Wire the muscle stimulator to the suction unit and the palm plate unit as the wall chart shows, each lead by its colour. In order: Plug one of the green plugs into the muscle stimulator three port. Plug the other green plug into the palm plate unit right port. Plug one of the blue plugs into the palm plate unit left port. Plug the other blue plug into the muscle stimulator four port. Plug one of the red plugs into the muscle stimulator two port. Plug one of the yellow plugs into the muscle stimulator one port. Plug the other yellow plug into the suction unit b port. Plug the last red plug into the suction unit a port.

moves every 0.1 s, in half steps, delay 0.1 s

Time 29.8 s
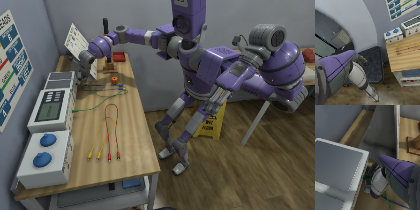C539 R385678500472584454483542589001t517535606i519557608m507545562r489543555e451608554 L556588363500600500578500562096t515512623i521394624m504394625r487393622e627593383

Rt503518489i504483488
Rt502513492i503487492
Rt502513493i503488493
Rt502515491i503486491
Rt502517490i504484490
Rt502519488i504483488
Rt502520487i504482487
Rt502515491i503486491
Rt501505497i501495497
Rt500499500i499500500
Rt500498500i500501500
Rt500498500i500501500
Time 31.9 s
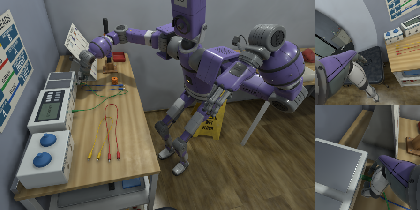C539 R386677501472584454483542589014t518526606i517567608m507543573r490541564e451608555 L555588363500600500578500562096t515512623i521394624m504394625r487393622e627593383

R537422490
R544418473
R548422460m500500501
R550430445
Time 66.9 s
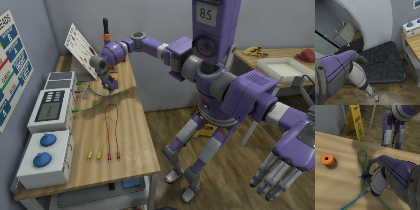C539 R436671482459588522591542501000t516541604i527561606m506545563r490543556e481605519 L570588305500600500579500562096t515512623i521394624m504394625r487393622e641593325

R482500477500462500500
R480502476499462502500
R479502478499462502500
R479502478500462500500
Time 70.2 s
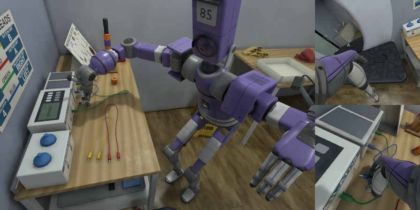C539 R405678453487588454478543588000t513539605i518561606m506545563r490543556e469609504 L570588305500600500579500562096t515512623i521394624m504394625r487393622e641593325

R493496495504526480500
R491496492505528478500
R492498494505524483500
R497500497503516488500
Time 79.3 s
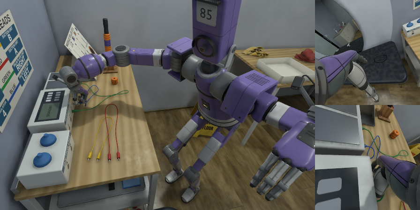C539 R399678451484593467535537586000t508540604i520559606m506545563r490543556e461612483 L570588305500600500579500562096t515512623i521394624m504394625r487393622e641593325

R494500499
hold
hold
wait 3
R500500500
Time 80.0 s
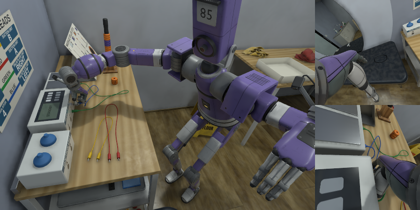C539 R399678451484593467535537586000t508540604i520559606m506545563r490543556e461612482 L570588305500600500579500562096t515512623i521394624m504394625r487393622e641593325

R506500502
R512500503e503492514
R515502505
R514500504
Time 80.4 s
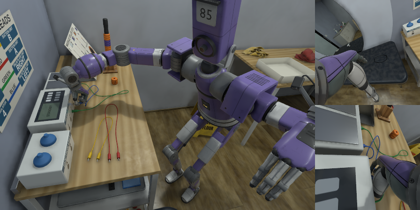C539 R401678451484593467535537586000t509539604i520559606m506545563r490543556e461612484 L570588305500600500579500562096t515512623i521394624m504394625r487393622e641593325

R509500504
hold
hold
hold
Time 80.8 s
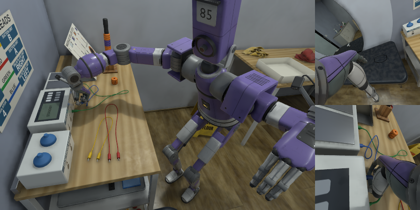C539 R402678452484593467535537586000t510539605i520559606m506545563r490543556e462611486 L570588305500600500579500562096t515512623i521394624m504394625r487393622e641593325

hold
hold
R506500501504494502500
R514500502507488503500
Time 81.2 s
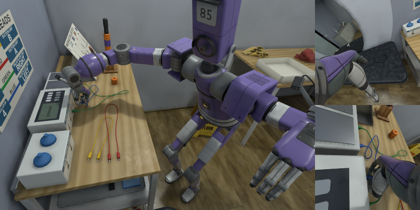C539 R402678452484593467535537586000t510538605i520559606m506545563r490543556e462611486 L570588305500600500579500562096t515512623i521394624m504394625r487393622e641593325

R528498506511482505500
R537498510516478509500
R542498509518476510500
R542498509518474508500
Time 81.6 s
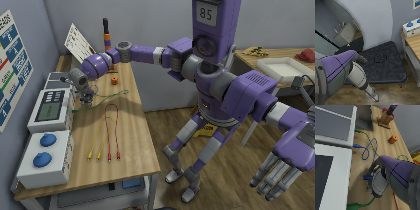C539 R409678453483595474520529593000t510538605i520559606m506545563r490543556e464610492 L570588305500600500579500562096t515512623i521394624m504394625r487393622e641593325

R541496511518472508500t506514494
R539498510518474508500
R535510511518474508500
R527524507518474508500
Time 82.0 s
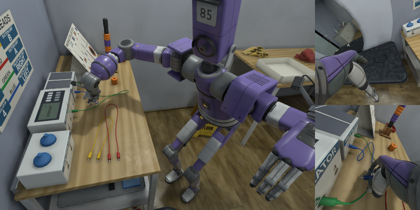C539 R417677456481597483499517599000t510539605i520559606m506545563r490543556e466609498 L570588305500600500579500562096t515512623i521394624m504394625r487393622e641593325

R518532504520474509500
R509530500518474508500
R504524500513480506500
R502516501509488504500
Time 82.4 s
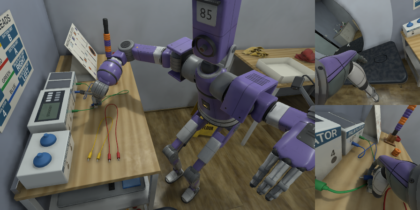C539 R420684457478597492479503598000t510539605i520559606m506545563r490543556e467611499 L570588305500600500579500562096t515512623i521394624m504394625r487393622e641593325

R500508500t510520488i502484491
R500504500502498501500
hold
hold
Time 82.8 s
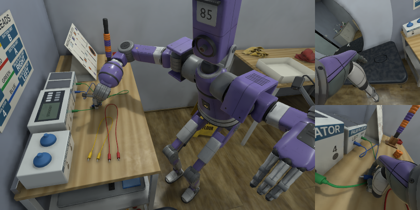C539 R421685457476597495476500597000t511539604i519560607m506545563r490543556e467612498 L570588305500600500579500562096t515512623i521394624m504394625r487393622e641593325

hold
hold
Rt509518489i503484490
Rt508509496i502491495m500499504r500499503
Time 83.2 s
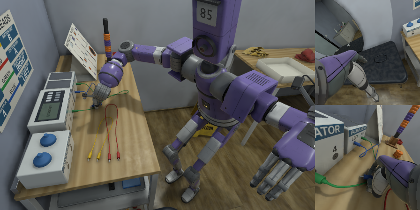C539 R421685457476597495476499597000t511539604i518560607m506545563r490543556e467612498 L570588305500600500579500562096t515512623i521394624m504394625r487393622e641593325

Rt505496501i499502500m500499506r500497507
Rt504489502i498507501m500498508r500499506
Rt504488502i498507501m500500506r500499506
Rt503488502m500500505r500500505
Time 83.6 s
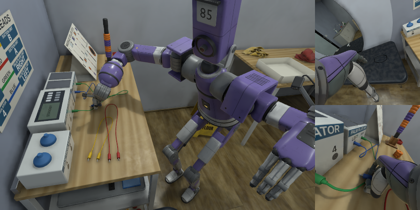C539 R420685457476597495476499597003t515535605i518563607m506544569r490541562e467612498 L570588305500600500579500562096t515512623i521394624m504394625r487393622e641593325

Rt503490502m500500503
Ri500500499
R501490498i500499500
R504464500
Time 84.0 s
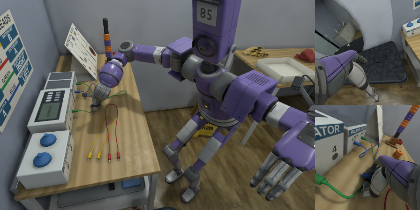C539 R421685457476597494476500597017t519524606i517568607m506543574r490541566e467612498 L570588305500600500579500562096t515512623i521394624m504394625r487393622e641593325

R509446504t499502500
R515444506t498504500
R517460505
R510478502t499503500
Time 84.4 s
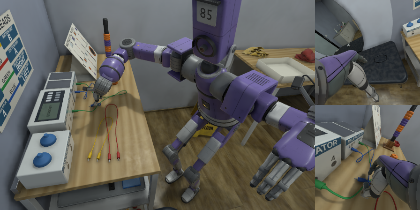C539 R423676458476597494476500597016t518524607i517567608m506543574r490541566e468609501 L570588305500600500579500562096t515512623i521394624m504394625r487393622e641593325

hold
R500498500
hold
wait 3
R500488500500498500500
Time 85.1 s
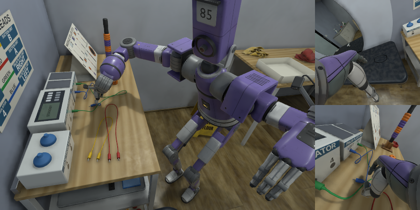C539 R424673458476597494476500597013t517527607i517567608m506543574r490541566e469609503 L570588305500600500579500562096t515512623i521394624m504394625r487393622e641593325

R501472503499494502500
R503454508499492502500
R503450514499488502500
R500492511499486502500
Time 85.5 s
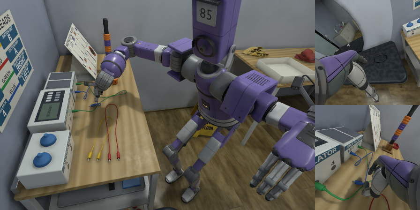C539 R424669459476597494473500596013t517527607i517567608m506543574r490541566e470607505 L570588305500600500579500562096t515512623i521394624m504394625r487393622e641593325

R496540505499488502500
R496548500499492502500
R496534498499494502500
R498514499e498494499
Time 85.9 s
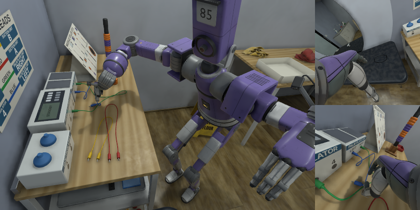C539 R424671460475596491464500593013t517527607i517567608m506543574r490541566e472608508 L570588305500600500579500562096t515512623i521394624m504394625r487393622e641593325

R499506502e500496500
Re500498500
hold
hold
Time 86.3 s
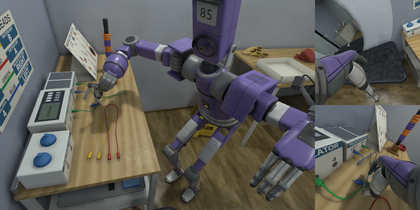C539 R423673460475596490463500593013t517527607i517567608m506543574r490541566e472607508 L570588305500600500579500562096t515512623i521394624m504394625r487393622e641593325

hold
hold
R494506498
R491516496
R486532496500498500500
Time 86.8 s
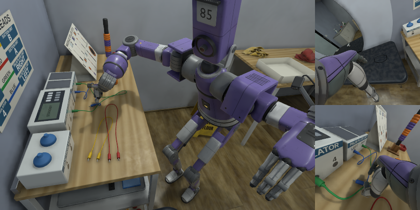C539 R423674460475596490463500593013t517527607i517567608m506543574r490541566e471607507 L570588305500600500579500562096t515512623i521394624m504394625r487393622e641593325

R483542495
R487542494
R493534497
R496522498
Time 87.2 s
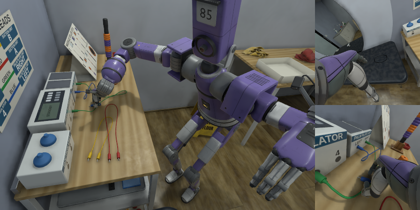C539 R420682459475596490462500593013t517527607i517567608m506543574r490541566e470610504 L570588305500600500579500562096t515512623i521394624m504394625r487393622e641593325

R499514502500498500500
R499508502
R500504500
hold
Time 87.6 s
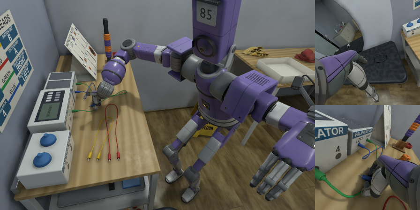C539 R419685459475596490461500592013t517527607i517567608m506543574r490541566e469611503 L570588305500600500579500562096t515512623i521394624m504394625r487393622e641593325

hold
hold
Rt500499500
Rt501503500i501495500
hold
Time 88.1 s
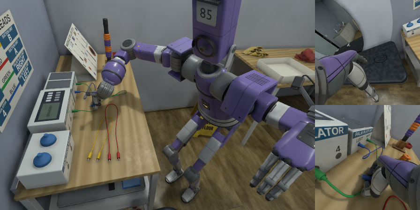C539 R419685459475596490461500592013t517527607i517567608m506543574r490541566e469611503 L570588305500600500579500562096t515512623i521394624m504394625r487393622e641593325

Rt500504500i500495500
Ri501495500
Rt500503500i501495500
Ri501495500
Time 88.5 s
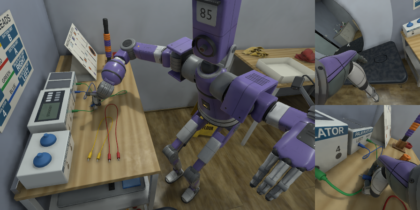C539 R419685459475596490461500592005t517531607i518560608m506543574r490541566e469611503 L570588305500600500579500562096t515512623i521394624m504394625r487393622e641593325

Ri500499500
Rt501507496i501492495m500500499r500500498
Rt502516491i503484490m500500497r500500497
Rt502521487i504480486r500500497
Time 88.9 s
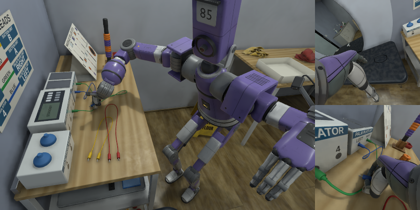C539 R419685459475596490461500592002t518533606i519557608m506543573r490541565e469611503 L570588305500600500579500562096t515512623i521394624m504394625r487393622e641593325

R502494501496502500500m500500497r500500497
R502480501491504500500i504481487m500500497r500500497
R497458501484506502500m500500497r500500497
R496432500475510502500m500500497r500500497
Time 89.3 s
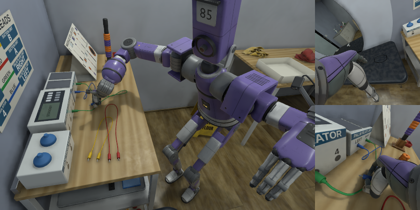C539 R420682459475596486463504593000t517535605i519557607m507544569r490541561e470610505 L570588305500600500579500562096t515512623i521394624m504394625r487393622e641593325

R483440495470512500500
R460476481467512501500i504480487m500500497r500501497
R446512474467512501500
R443528480467512501500m500500497r500501498
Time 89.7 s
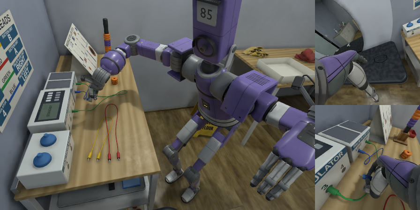C539 R415673456472591470470522593000t517535605i519557608m507544566r490541558e473607510 L570588305500600500579500562096t515512623i521394624m504394625r487393622e641593325

R452528490471512501500
R467518495480508500500m500501498r500501499
R482510496488504502500
R494506499
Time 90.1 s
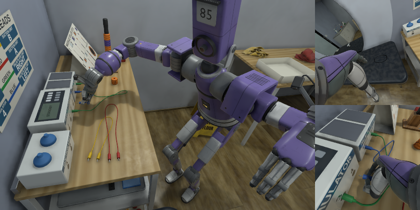C539 R405677453469583454478540589000t517535605i519557608m507544563r490542556e472609507 L570588305500600500579500562096t515512623i521394624m504394625r487393622e641593325

R498502499
hold
R500500500
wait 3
R496500500499508497500
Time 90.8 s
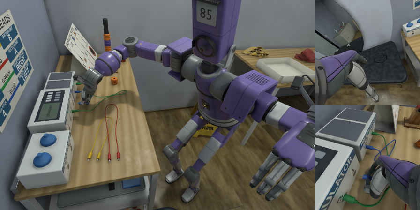C539 R404678452469582453478542588001t517535605i519557608m507545563r490543556e472609507 L570588305500600500579500562096t515512623i521394624m504394625r487393622e641593325

R490500498500514496500
R489500495
R491500496
R491500500
